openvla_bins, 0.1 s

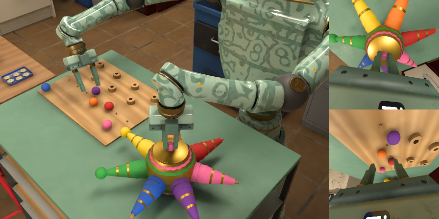R -270 -87 1264, 30 93 22, 76 -37 53, 50. L 16 93 942, 0 76 65, 100 -2 3, 16. Base. Camera 1700, -2 -76 -65

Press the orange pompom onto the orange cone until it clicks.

128 133 130 129 132 128 117 128 128 128 128 128 128 0 128 128 128
